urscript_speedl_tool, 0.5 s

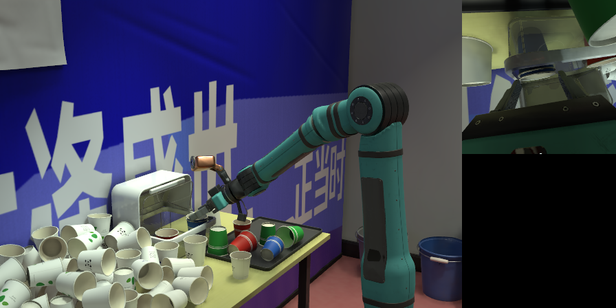R -109 642 1898, -79 56 25, -30 0 -95, 75. Camera 1462, 0 23 97, 100 0 0

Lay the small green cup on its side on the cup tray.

speedl(in_tool([-0.072, -0.008, -0.113, 0.04, 0.26, 0.06]), a=5)
rq_move(81)
